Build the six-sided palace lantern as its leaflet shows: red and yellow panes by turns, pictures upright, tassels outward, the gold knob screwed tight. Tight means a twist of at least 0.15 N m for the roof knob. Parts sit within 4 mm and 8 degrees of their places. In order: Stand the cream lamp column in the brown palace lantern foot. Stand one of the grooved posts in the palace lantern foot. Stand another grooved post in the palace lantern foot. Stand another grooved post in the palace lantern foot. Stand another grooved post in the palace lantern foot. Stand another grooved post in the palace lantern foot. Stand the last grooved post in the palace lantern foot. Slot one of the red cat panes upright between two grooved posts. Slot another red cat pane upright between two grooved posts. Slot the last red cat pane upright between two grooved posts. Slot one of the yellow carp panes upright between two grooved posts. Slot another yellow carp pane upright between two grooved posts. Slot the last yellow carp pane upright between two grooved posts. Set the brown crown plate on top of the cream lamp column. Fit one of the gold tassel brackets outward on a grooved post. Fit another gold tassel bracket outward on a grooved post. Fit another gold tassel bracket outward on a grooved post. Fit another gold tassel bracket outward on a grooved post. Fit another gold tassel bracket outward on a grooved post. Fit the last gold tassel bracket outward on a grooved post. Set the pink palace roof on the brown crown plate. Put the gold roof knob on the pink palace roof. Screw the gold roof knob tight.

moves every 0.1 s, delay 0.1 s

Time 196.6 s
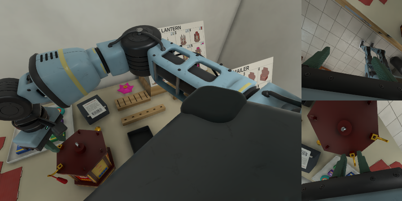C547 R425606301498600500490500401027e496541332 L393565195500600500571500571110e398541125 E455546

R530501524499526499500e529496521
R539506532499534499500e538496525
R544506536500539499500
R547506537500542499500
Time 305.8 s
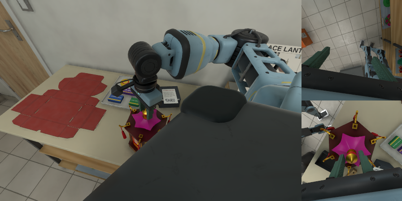C547 R496599328499600500426499567036e570549350 L393565195500600500571500571110e398541125 E455546

R500500500501445500500
R500500500501445500500
R500500500500445500500
R500500500500445500500e500498500
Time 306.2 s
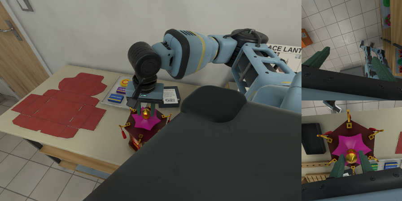C547 R495599328499600500400499500036e570549350 L393565195500600500571500571110e398541125 E455546

R500500500500445500500
R500500500500445500500
R500500500500445500500
R500500500501446500500e502498501
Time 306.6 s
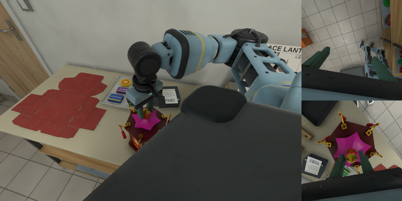C547 R495599328499600500433499426036e570548350 L393565195500600500571500571110e398541125 E455546

R500500500500449501500
R500500500500468500500
R500500500500489500500
hold
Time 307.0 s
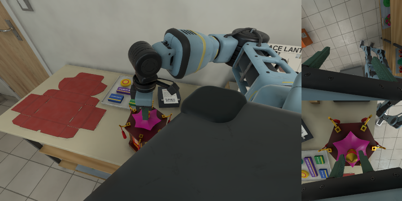C547 R496599328499600500495500400036e570548350 L393565195500600500571500571110e398541125 E455546

hold
hold
R500501500500500500464
hold
hold
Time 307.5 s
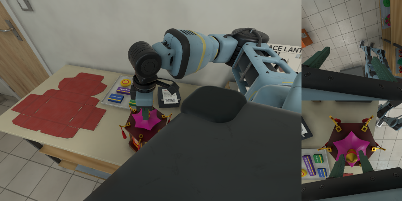C547 R496599328499600500497500400031e570548350 L393565195500600500571500571110e398541125 E455546

hold
R500500500500504500500
R500501500500522500500
R500501500500541500500
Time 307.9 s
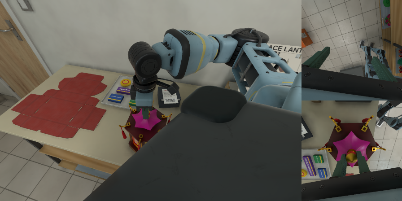C547 R496599328499600500495500400026e570548350 L393565195500600500571500571110e398541125 E455546

R500502500500549500500
R500502500500551500500e501498500
R500502500500551500500
R500502500499551500500
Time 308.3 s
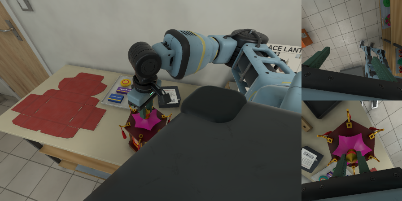C547 R496599328499600500432500426026e570548350 L393565195500600500571500571110e398541125 E455546

R500502500499551500500
R500502499499551500500
R500502499499551500500e501499500
R500502499499551500500
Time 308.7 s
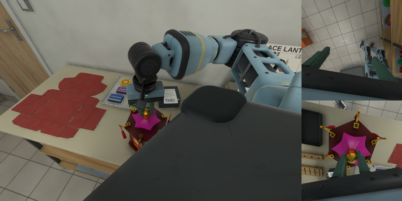C547 R496600328499600501400499495026e570549350 L393565195500600500571500571110e398541125 E455546

R499502499499551500500
R499502499499551501500
R499502499499551501500
R499502500499551501500e502498500
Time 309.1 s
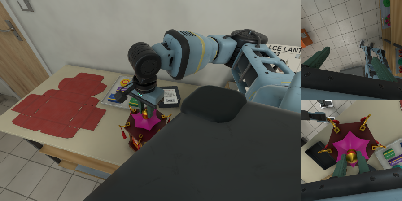C547 R496600328499600500426499567026e570549350 L393565195500600500571500571110e398541125 E455546

R499502500500551500500
R499502500500551500500
R499502500500551501500
R499502500500550500500
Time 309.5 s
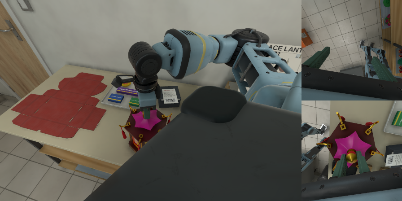C547 R496599328499600500494500600026e570548350 L393565195500600500571500571110e398541125 E455546

R499502500499551500500e500499500
R499502500499551501500
R499502500500551501500
R499502500499549500500
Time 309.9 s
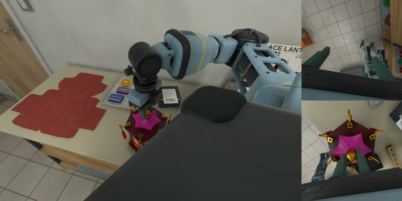C547 R496599328499600500565500576026e570548350 L393565195500600500571500571110e398541125 E455546

R499502501499538500500
R500500500500482500500
hold
hold
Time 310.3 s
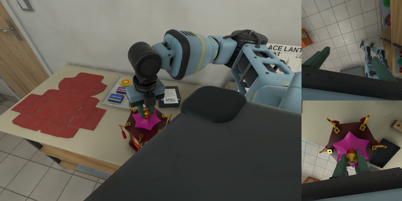C547 R496599328499600500587500550026e570549350 L393565195500600500571500571110e398541125 E455546

hold
hold
R500501500500503500500
R500502500500509500500
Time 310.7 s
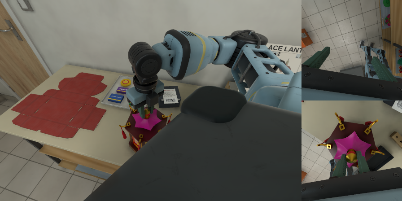C547 R496599327499600500580500560026e570549349 L393565195500600500571500571110e398541125 E455546

R500504500500515500500
R500504500500517500500
R500504500500513500500
R500504500500507500500
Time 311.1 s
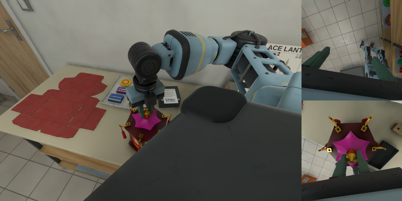C547 R496599328499600500590500543026e570550350 L393565195500600500571500571110e398541125 E455546

hold
hold
R500501500
R500500500500501500524
hold
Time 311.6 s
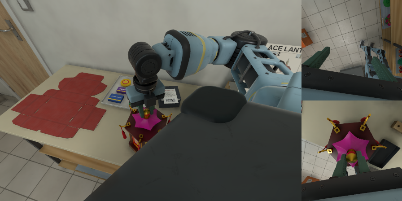C547 R496599327499600500592500540026e570550349 L393565195500600500571500571110e398541125 E455546

hold
hold
hold
hold
R500494500
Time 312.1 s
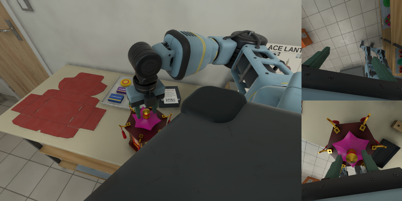C547 R496599327499600500592500540050e570550349 L393565195500600500571500571110e398541125 E455546

R500486500
R500476500500500501500
R502470499
R507472493
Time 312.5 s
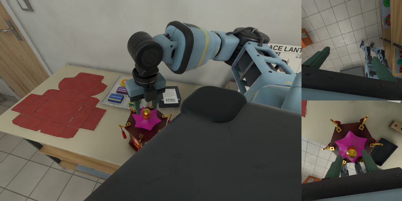C547 R496591327498600500592501540050e570548350 L393565195500600500571500571110e398541125 E455546

R514479486
R521487479
R526493474
R525496476
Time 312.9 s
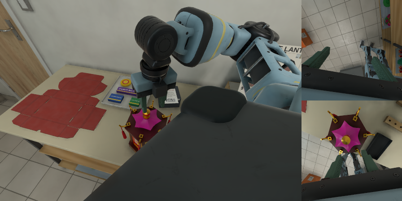C547 R503583320498600500592502540050e573544349 L393565195500600500571500571110e398541125 E455546

R515498485
R505499494
hold
hold
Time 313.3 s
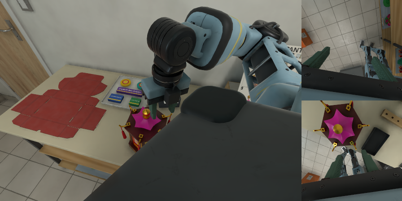C547 R509582315498600500592501540050e578543347 L393565195500600500571500571110e398541125 E455546

hold
hold
hold
hold
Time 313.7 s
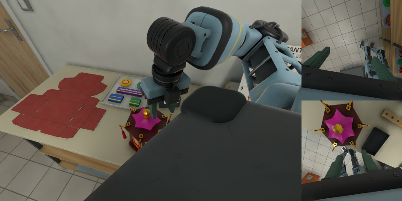C547 R509582315498600500592501540050e578543347 L393565195500600500571500571110e398541125 E455546

hold
hold
hold
hold
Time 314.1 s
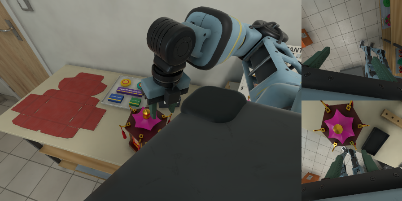C547 R509582315498600500592501540050e578543347 L393565195500600500571500571110e398541125 E455546

done
